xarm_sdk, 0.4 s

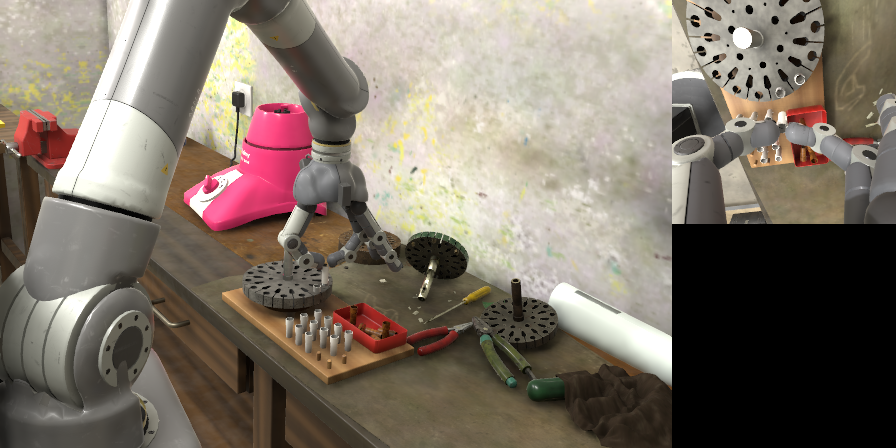R 486 363 109, 0 0 -100, 100 -4 0, 5, tips 0 -17 158, 30 103 173, 0 12 160, -30 108 170. Camera -4 -672 611, 41 84 -35, 91 -42 5
arm.set_servo_cartesian([486.0, 363.0, 109.4, 180.0, 0.2, 87.8])
arm.set_gripper_position(28)
arm.move_thumb(0.0, -16.6, 158.3)
arm.move_index(30.3, 103.1, 172.7)
arm.move_middle(0.0, 11.6, 160.2)
arm.move_ring(-30.3, 108.1, 170.3)

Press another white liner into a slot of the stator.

arm.set_servo_cartesian([517.4, 423.6, 98.8, 180.0, 0.3, 103.4])
arm.set_gripper_position(0)
arm.move_thumb(0.0, -11.8, 155.3)
arm.move_index(30.3, 99.5, 174.8)
arm.move_middle(0.0, 3.7, 156.0)
arm.move_ring(-30.3, 109.0, 169.8)
